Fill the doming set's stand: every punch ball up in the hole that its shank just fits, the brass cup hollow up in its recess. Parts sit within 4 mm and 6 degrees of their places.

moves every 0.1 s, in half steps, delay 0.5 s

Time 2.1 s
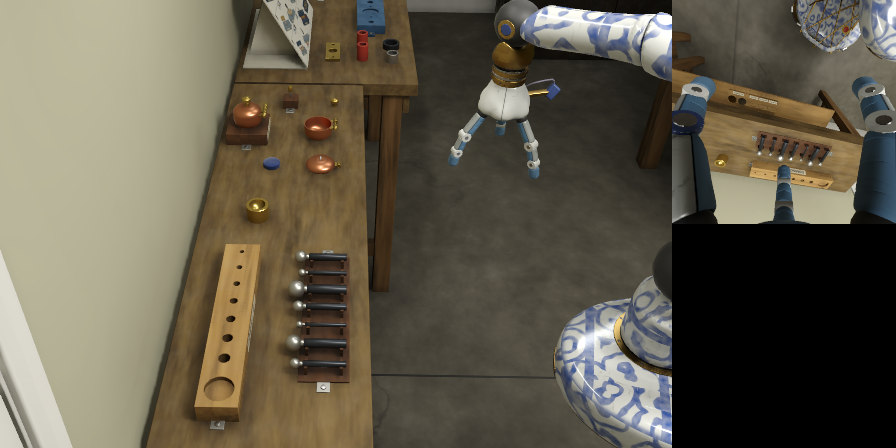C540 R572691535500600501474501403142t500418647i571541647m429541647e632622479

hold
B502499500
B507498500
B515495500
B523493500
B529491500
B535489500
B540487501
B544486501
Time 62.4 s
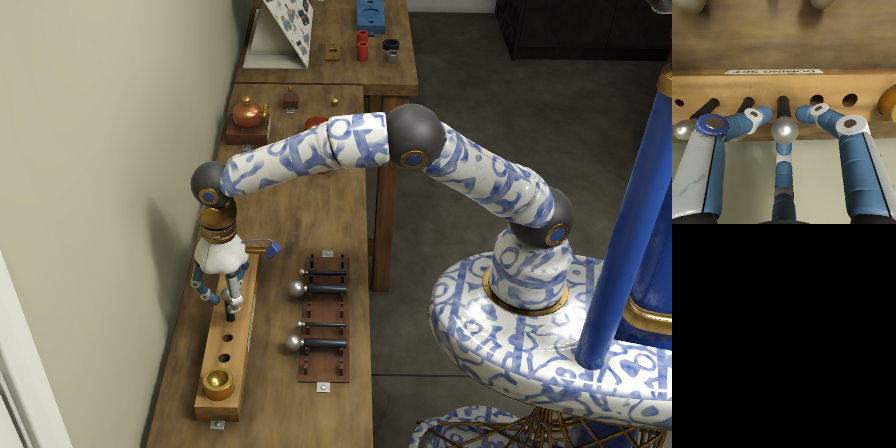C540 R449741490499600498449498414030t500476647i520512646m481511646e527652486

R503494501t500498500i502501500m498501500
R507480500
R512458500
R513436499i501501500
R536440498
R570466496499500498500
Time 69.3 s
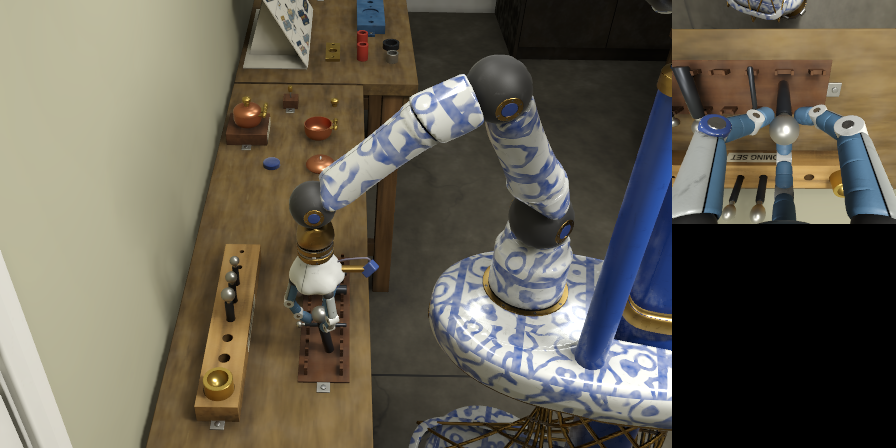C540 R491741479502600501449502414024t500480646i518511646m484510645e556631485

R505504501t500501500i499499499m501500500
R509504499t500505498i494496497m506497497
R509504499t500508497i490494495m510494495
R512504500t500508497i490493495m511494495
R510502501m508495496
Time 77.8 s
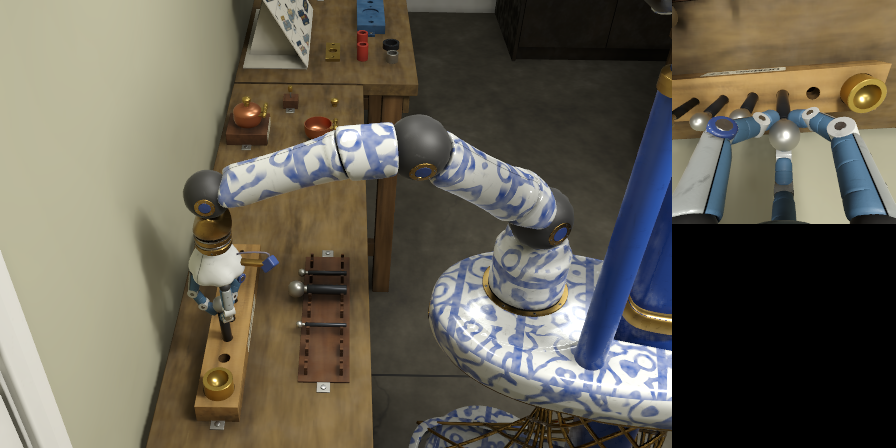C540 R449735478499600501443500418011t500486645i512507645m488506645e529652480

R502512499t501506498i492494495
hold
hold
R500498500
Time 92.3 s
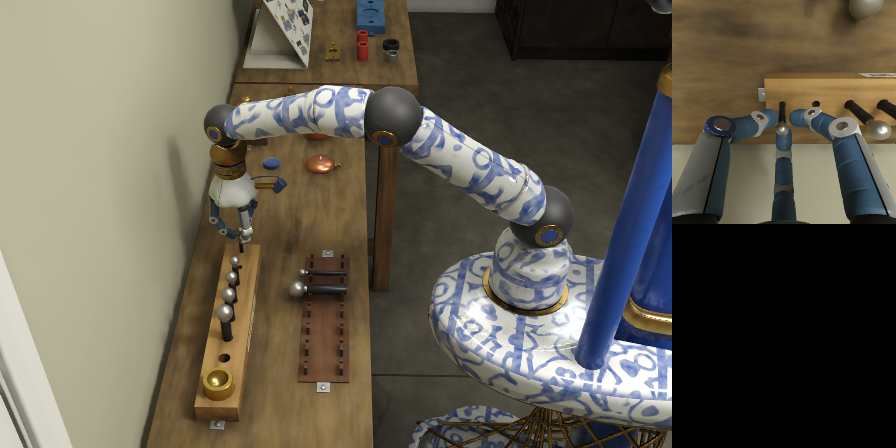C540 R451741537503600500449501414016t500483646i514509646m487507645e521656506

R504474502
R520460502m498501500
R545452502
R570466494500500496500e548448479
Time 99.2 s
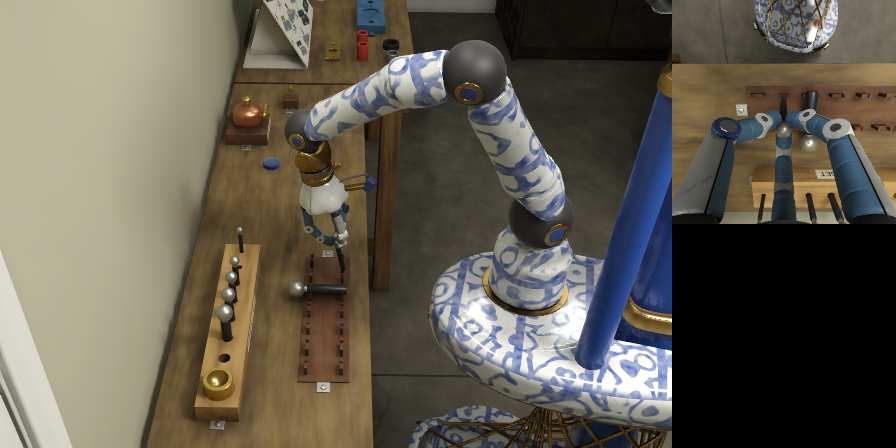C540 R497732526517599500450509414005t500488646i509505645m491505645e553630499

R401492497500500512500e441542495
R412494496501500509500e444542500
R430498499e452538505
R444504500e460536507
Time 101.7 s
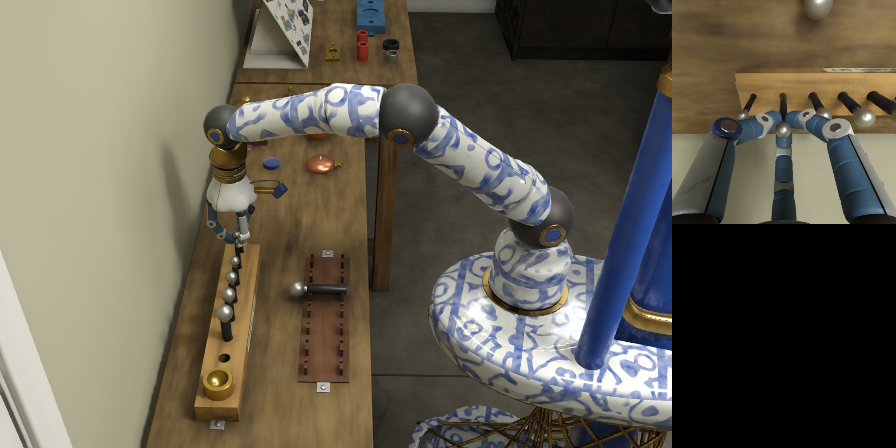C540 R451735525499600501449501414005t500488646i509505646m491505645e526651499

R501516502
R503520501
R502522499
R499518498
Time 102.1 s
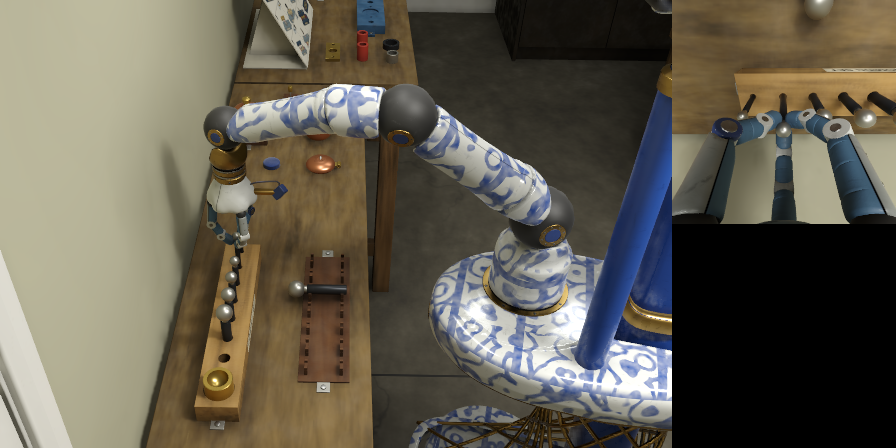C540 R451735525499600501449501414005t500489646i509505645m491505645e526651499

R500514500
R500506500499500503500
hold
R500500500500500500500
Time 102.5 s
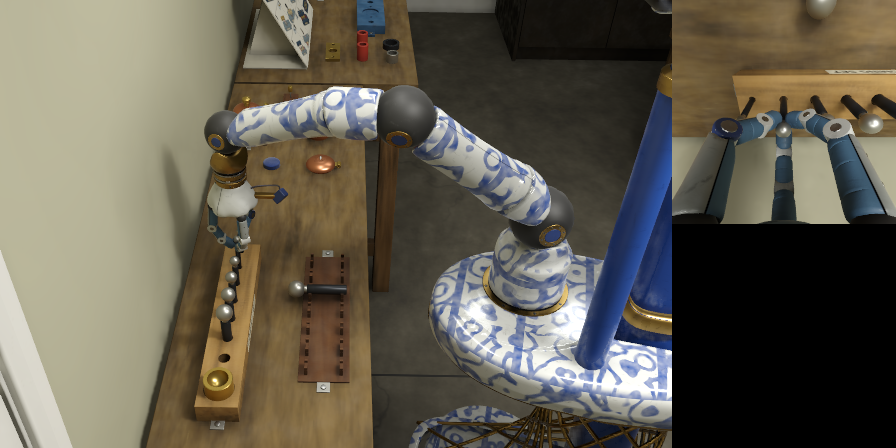C540 R451738526499600501449501414005t500489646i509505645m491505645e525651499

hold
hold
Rt500502499i498499499m502498499
Rt500501500i499499500m501499500
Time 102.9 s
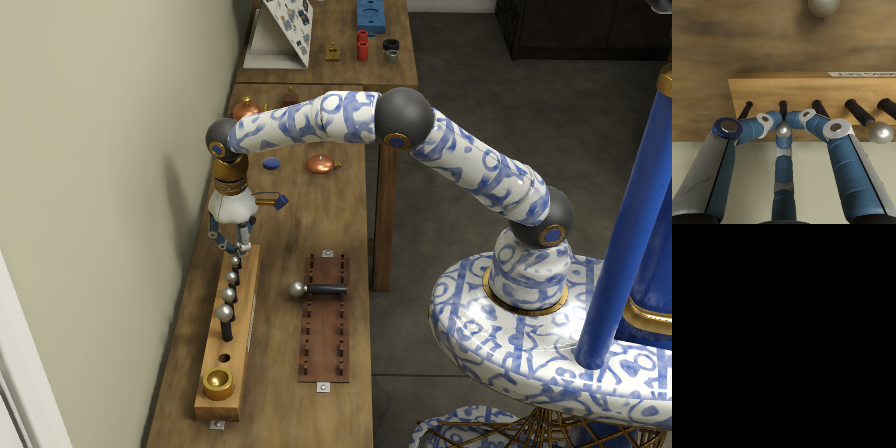C540 R451741525498600501449500414005t500489646i509505645m491505645e525652499

Rt500499500i501500500m499500500
Rt500498500i501501500m499501500
Rt500498500i502501500m498501500
Rt500497500i502501500m498501500
Rt500494500i505503500m495503500
Rt500494500i506503500m494503500
Ri505503501m494503501
Ri504502501
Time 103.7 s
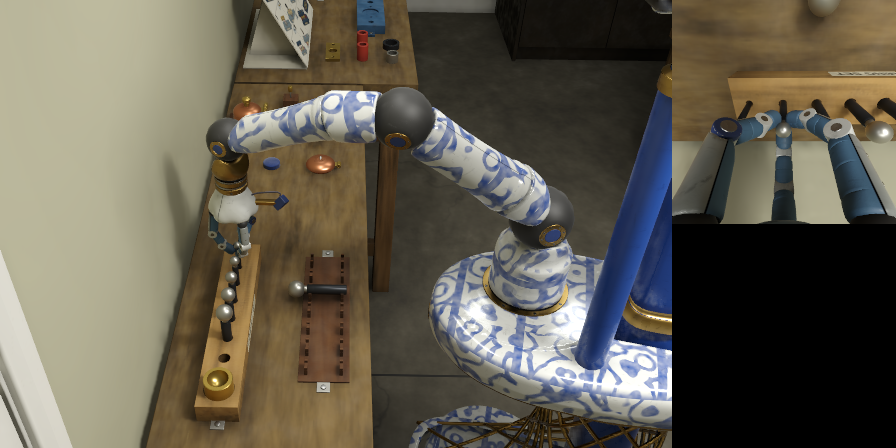C540 R451741525499600501449500414008t500487646i510506646m490506646e524652499

hold
Rm499501500
Rt500499500m499501500
hold
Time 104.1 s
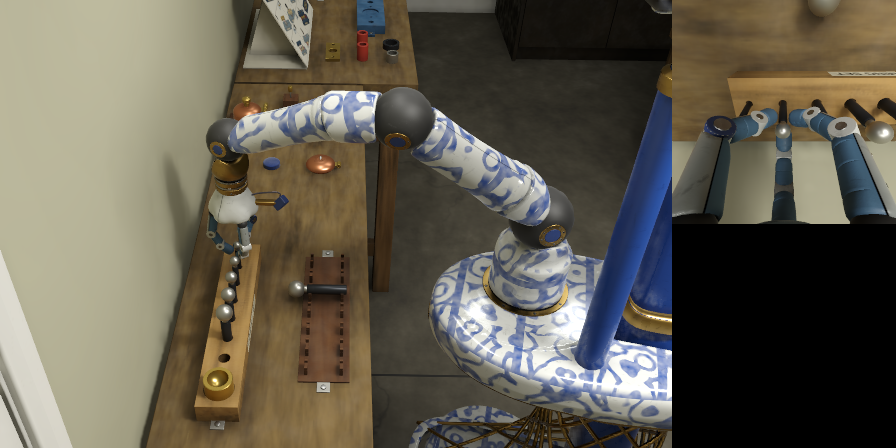C540 R451741525499600501449500414017t500482646i514508646m487508645e524652499

hold
R501486502t500497500i503502500m497502500
R504470502t500492500i507504500m493504500
R513450502i507504500
R526444501
R556462497499500498500e546454487
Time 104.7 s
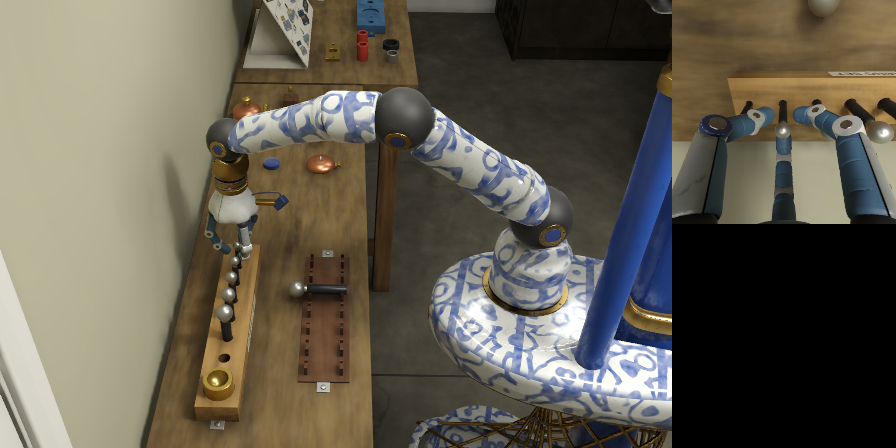C540 R451741525498600501449500414024t500480646i517510646m482510646e524652499

R584490493500500496500
R586524477501500486500
R572548465500500477500
R554562457500500472500
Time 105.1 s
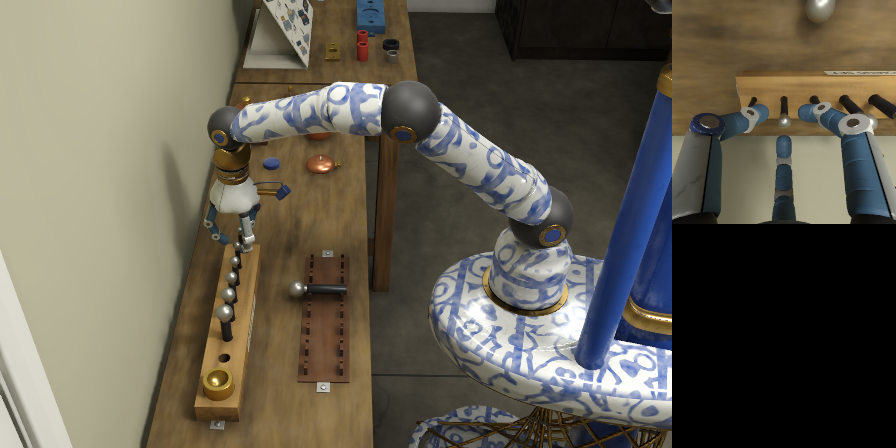C540 R454732526498600501449500414039t500472646i524513646m476514646e529647499

R546562459501500474500
R536558470501500481500
R523550484499500491500
R511536496
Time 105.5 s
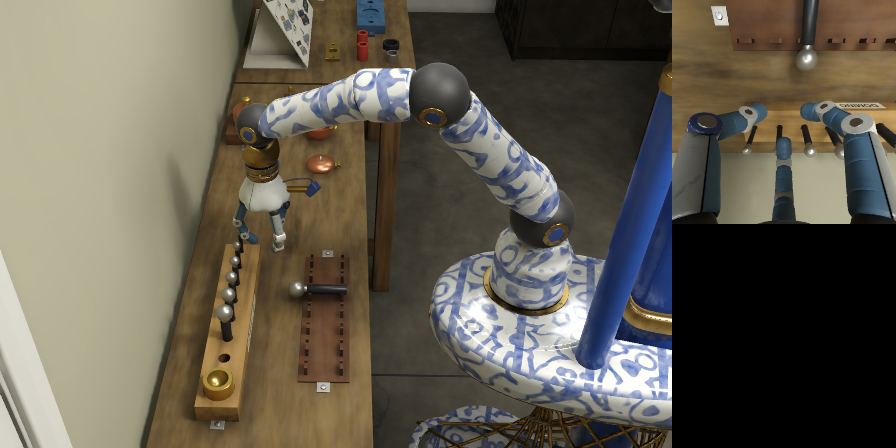C540 R470736521507600501449504414041t500472646i525514647m475514646e536641495

R507524500499500498500
R502512499
hold
hold
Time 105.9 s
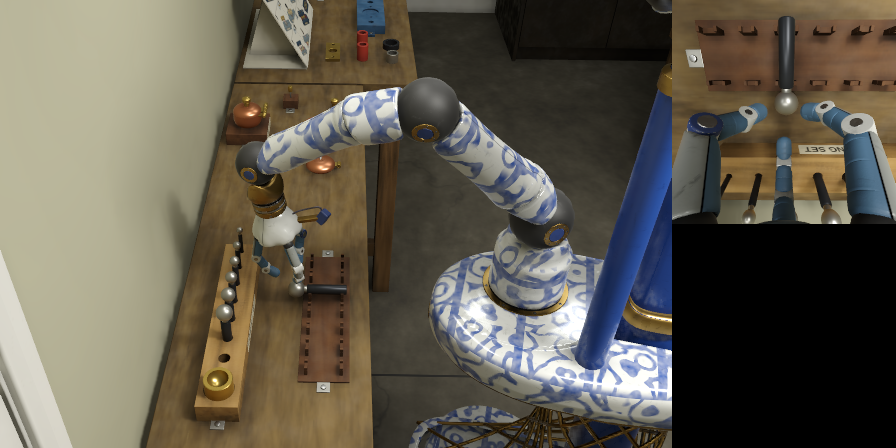C540 R478748515520598501450511414041t500472646i525514647m475514646e532645492

hold
hold
R503512501
R504524500
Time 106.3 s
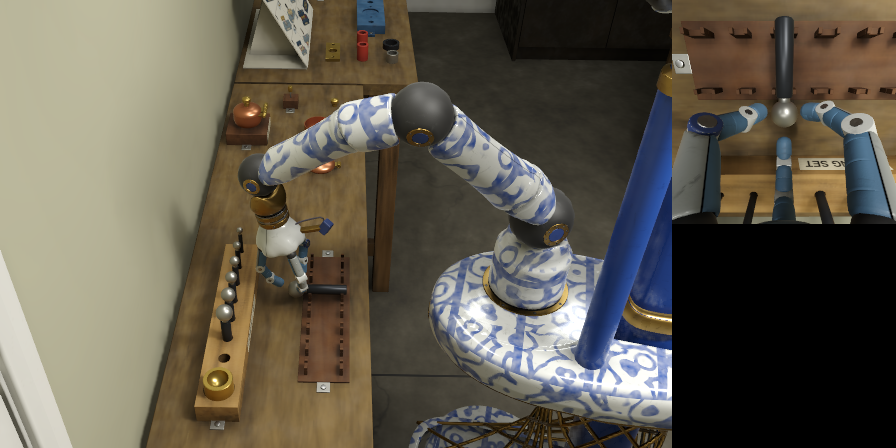C540 R479751515520598500450511414041t500472646i525514647m475514646e531646492

R504528500e492512491
R504528500
R504524500
R503518501
R503510501
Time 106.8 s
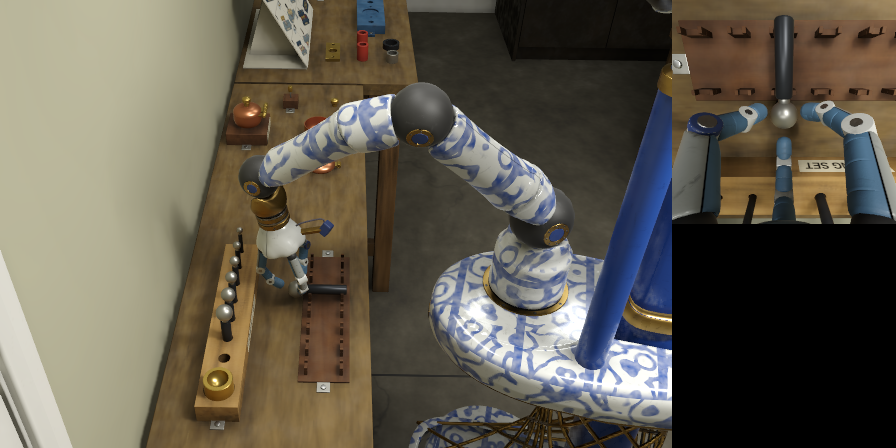C540 R479753515520598500450511414041t500472646i525514647m475514646e530647492

hold
hold
Rt500502500i498499500m502499500
Rt500507500i493496500m507496500
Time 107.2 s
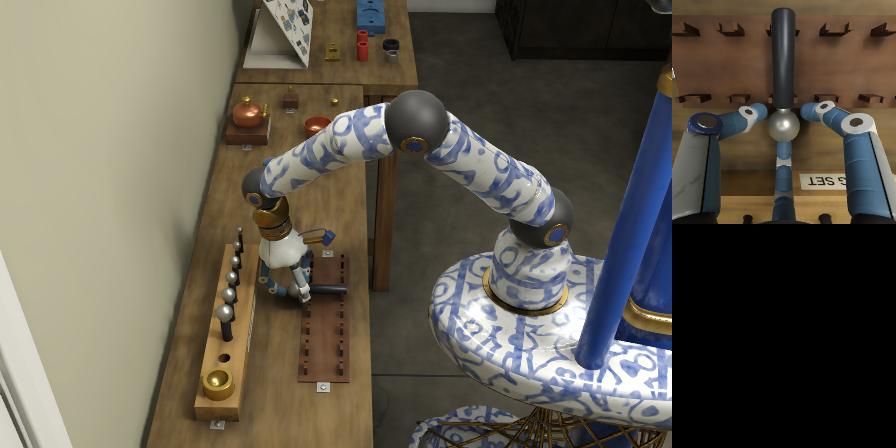C540 R480758515520598500450511414041t500472646i525514647m475514646e528649491

Rt500501500i499499500m501499500
Rt500504499i494497498m506497498
Rt500501500i499499500m502499500
Rt500504500i497498500m504498500
Rt500503501i502501501m498501501
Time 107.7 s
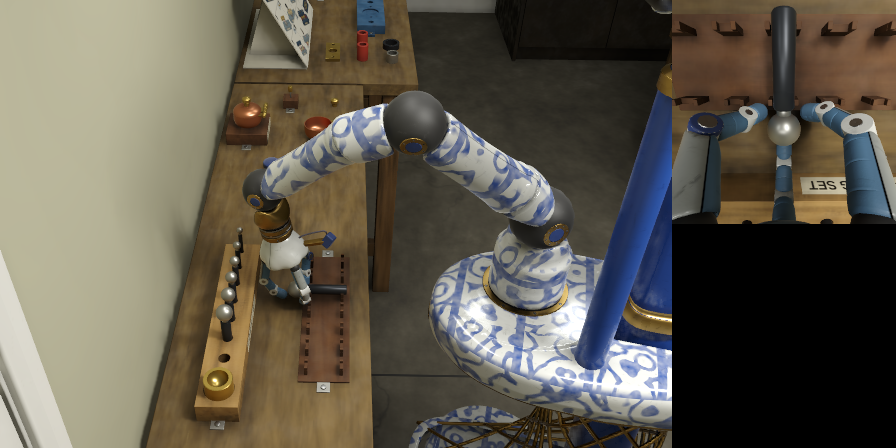C540 R480759515520598500450511414037t500474646i523513646m477513647e528649491

Rt500504500
Rt500501499i496498498m504498498
Rt500503498i493496497m508496497
hold
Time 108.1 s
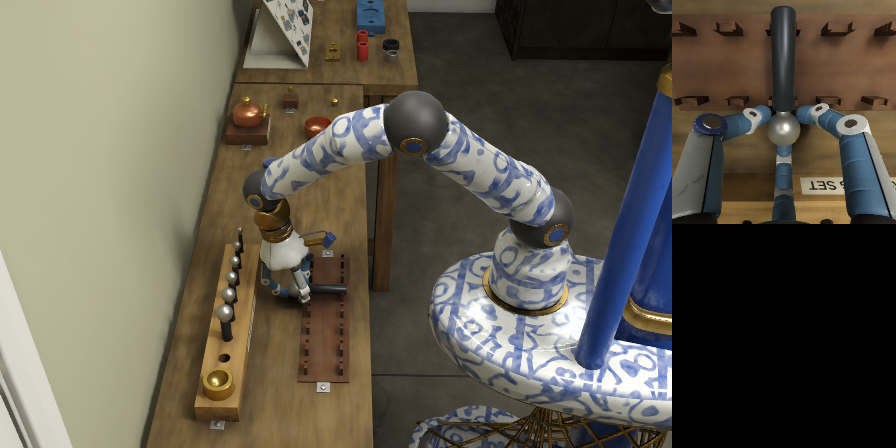C540 R480759515520598500450511414030t500477646i520511646m480511646e528649491

Rt500504498
Rm505497498
Rt500504499
hold
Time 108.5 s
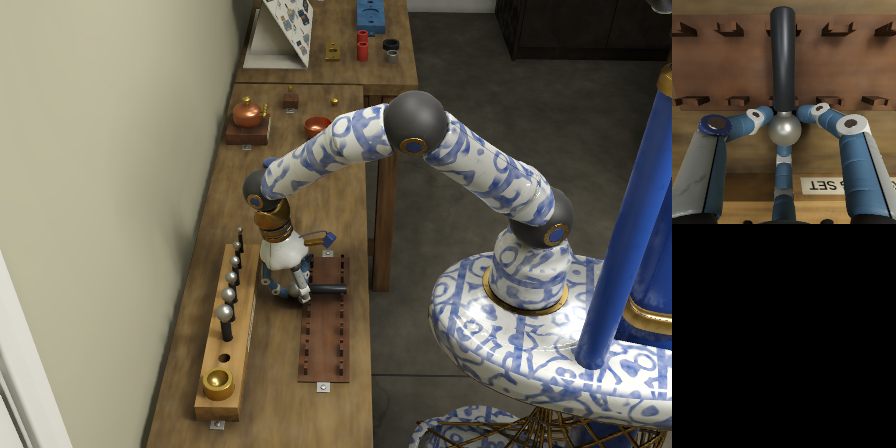C540 R480759515520598500450511414027t500478646i519511646m481511646e528649491

hold
hold
hold
R500496500
hold
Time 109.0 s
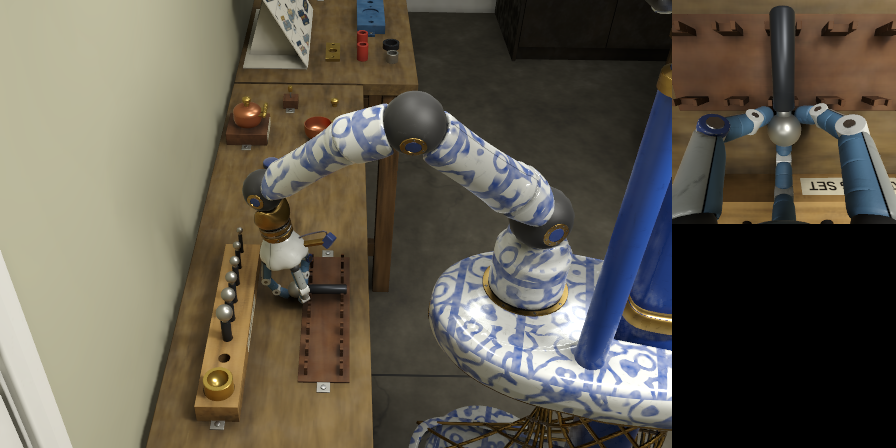C540 R480759515520598500450511414027t500479646i519511646m481511646e528649491

hold
hold
R500488500501498502500
R498478501500498504500
R497464499501500509500
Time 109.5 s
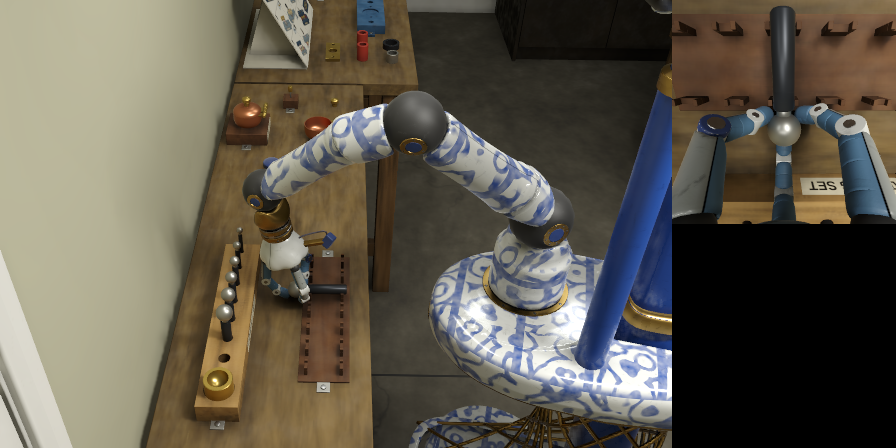C540 R480759515520598500450511414027t500479646i519511646m481511646e528649491

R496454500499500514500i495496498m505497498
R495450499499500519500
R498454501499500519500
R512460500501500513500i496495498m502498499
R531466501501500509500
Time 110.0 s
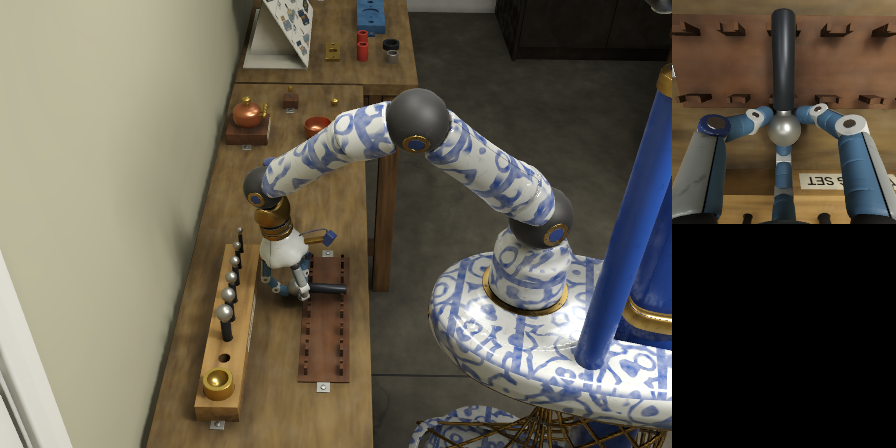C540 R480756515518598501451510414027t500479646i519511646m481510646e531646491

R544474500t500504498m500499500
R549482501m503499499
R542488501
R538492501
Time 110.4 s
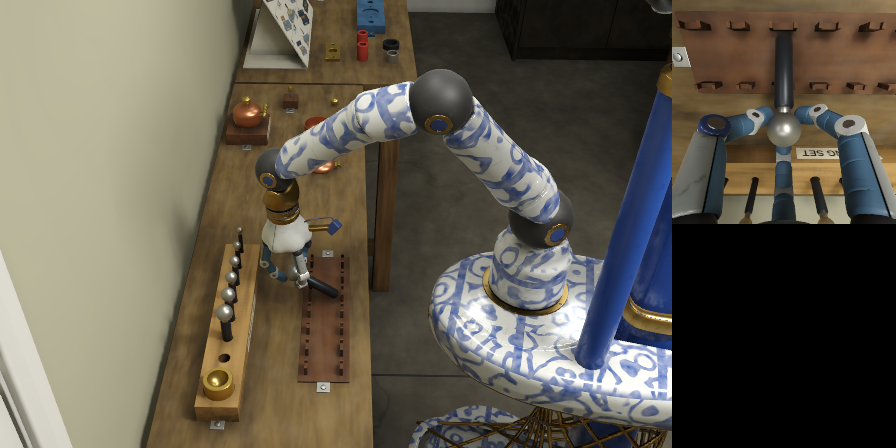C540 R479747515505600501450503414024t500479646i518511646m484509645e541638493

R528496500
R519496501m501500500
hold
hold
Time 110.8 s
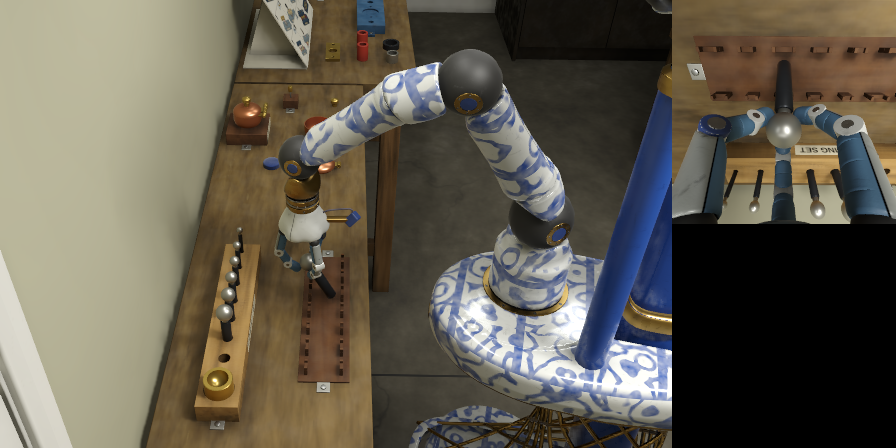C540 R486742514502600501450502414022t500480645i517509646m485508644e548633494

hold
R500500500t500501500i498498499
Rt500499500i499500500
Ri501501500m499501500
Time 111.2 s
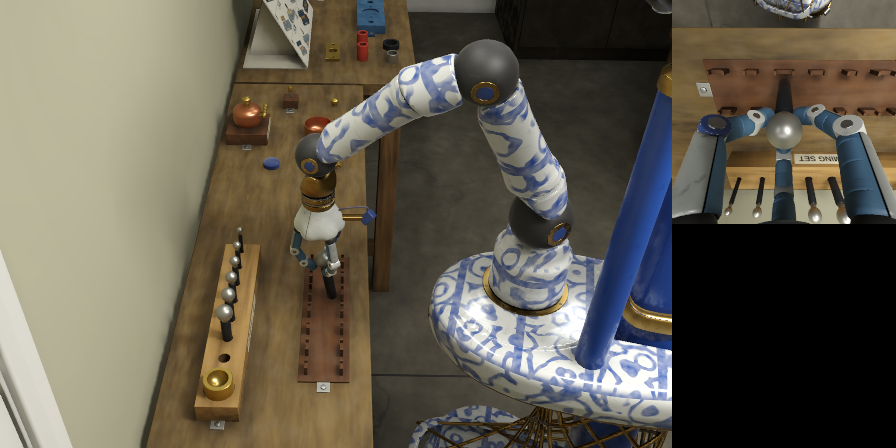C540 R492741514502600501449502414019t500481645i517509645m487507644e553630495

Rt500498500i502501500m498501500
R500498500
hold
R502496499m498501500
R504492500
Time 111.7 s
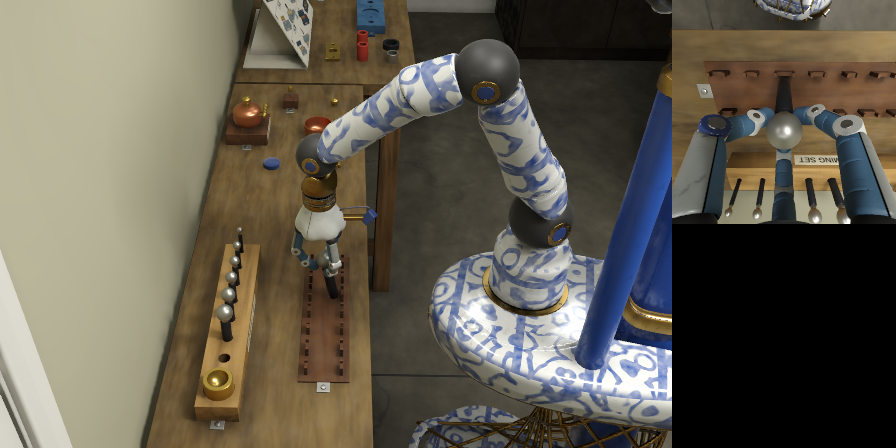C540 R493742514503600501450502414020t500480645i517509646m488507644e553630495

R504492500t500501500
R503496501t500501500
hold
hold
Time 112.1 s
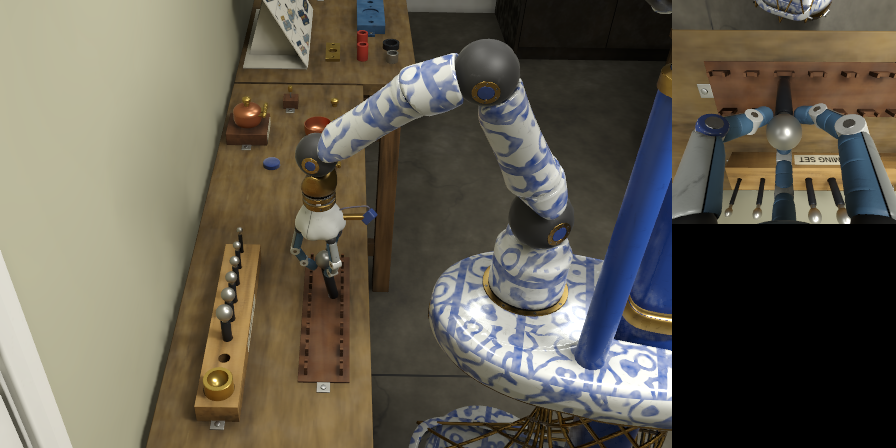C540 R493741514503600501450502414024t500478645i519510645m485509644e554630495

R500500500t500498501i501502501m500500503
R502502499
R504502500
R507504500t500501500i498499500m501499500
R510504501t500506498i493496497m506496496
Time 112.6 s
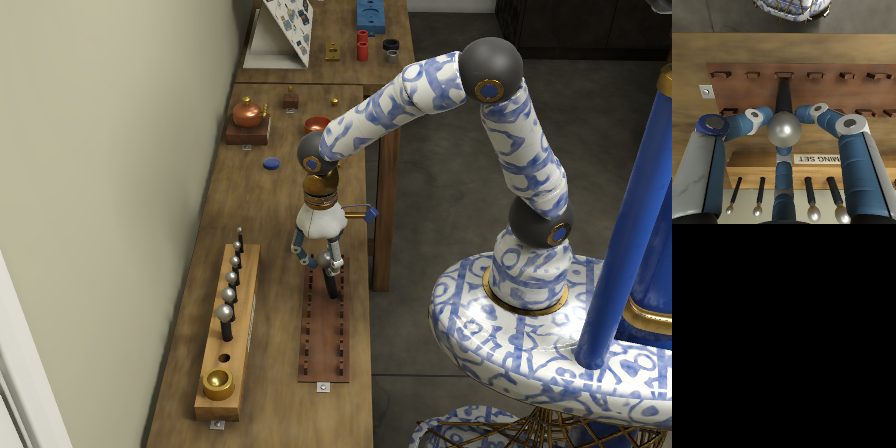C540 R493740514503600501450502414026t500478646i519510646m484509644e555629495

R512504500t500510497i488493495m511494494e506498494
R513502499t500510496i488493494m512493493
R513500499m509495496
R507488500t500506497i492495496
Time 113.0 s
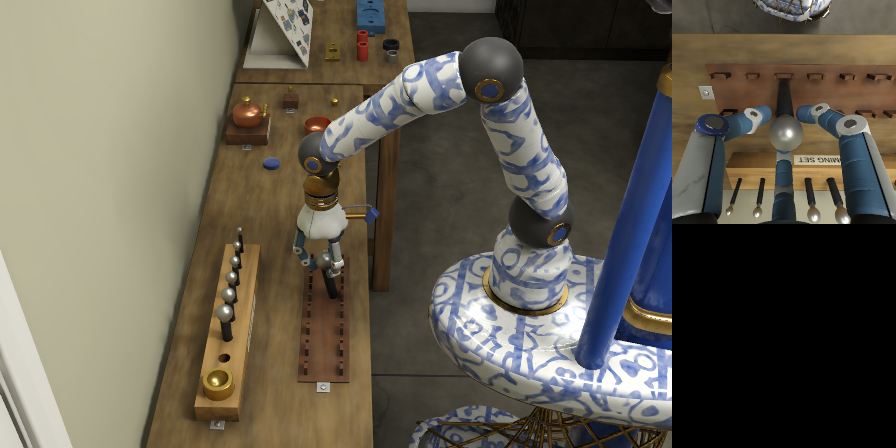C540 R494741514503600501450502414028t500477647i520512647m483510647e555629495

R498470501t500506498
R494450501
R489432497
R479430475i492494496
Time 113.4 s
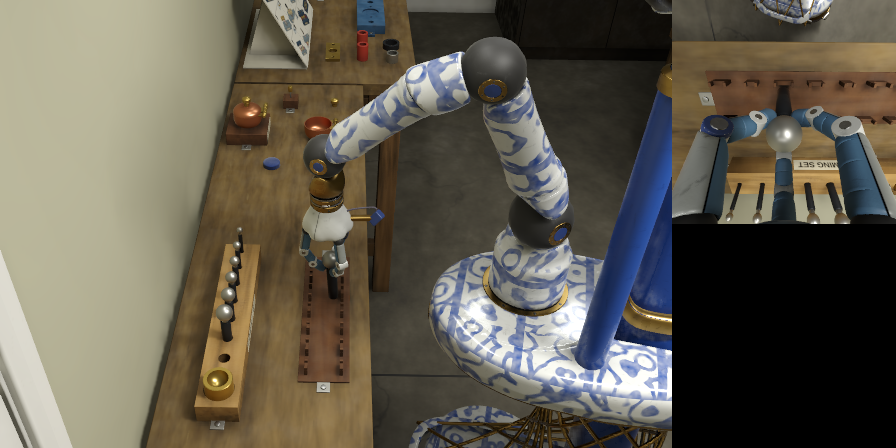C540 R497742514503600501450502414014t500483645i514509644m489506644e556629495

R466438453501502502500
R454458429501504502500
R447470413501504502500
R443478406500504500500
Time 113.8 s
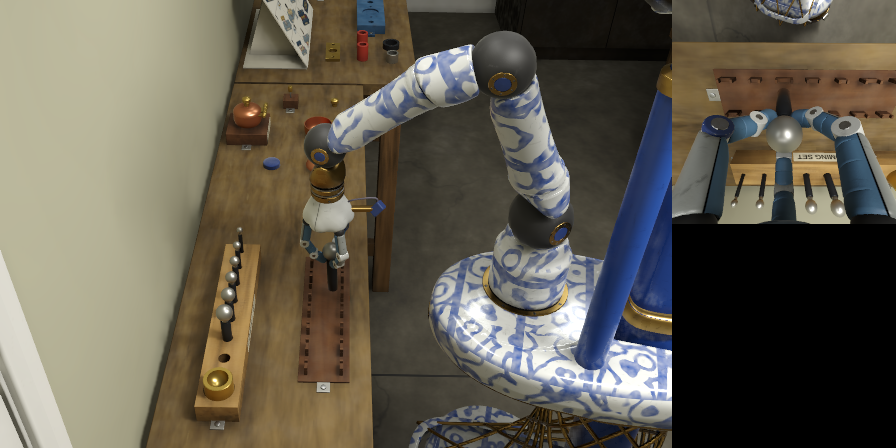C540 R496733514502600501450502414014t500484645i514509644m489506644e561626497

R443478406498504501500e466524453
R446480407498504504500
R446480407499504503500
R442478409499504503500
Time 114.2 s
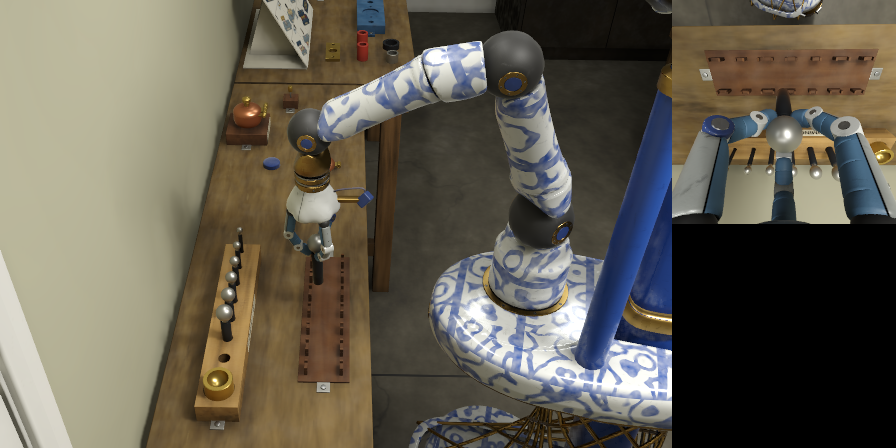C540 R486723501502600501448502415014t500483645i514508645m489506644e560627493

R441480414499504503500
R436486438
R430494464498502501500
R432498486
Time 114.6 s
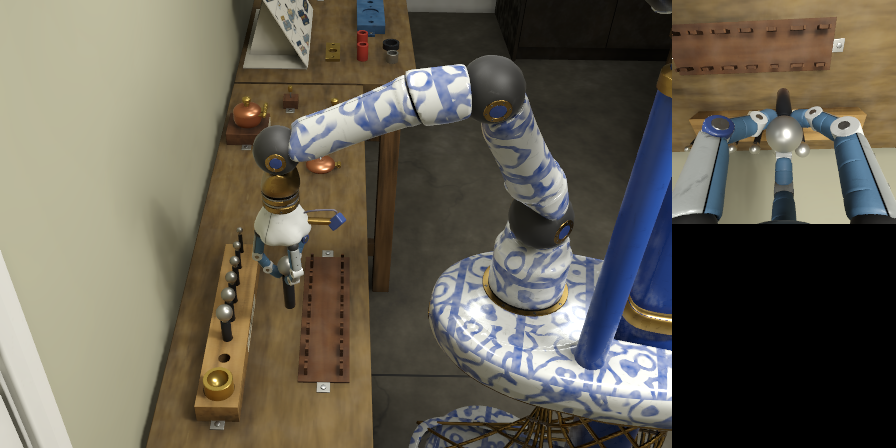C540 R474719481501600501445502416014t500483645i513508645m489506644e552633483

R443500498
R460500503
R471500503499500503500
R480498502
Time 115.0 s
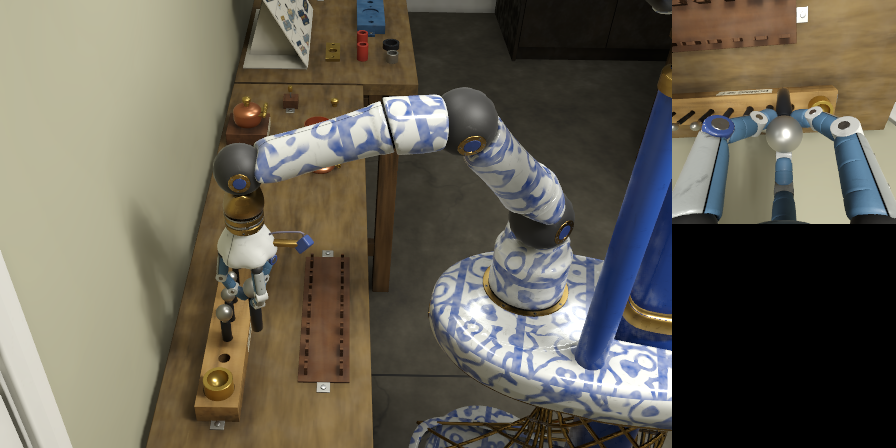C540 R460716467500600502443501418013t500484645i513508645m490506644e541643477

R487498501
R493498500
hold
hold
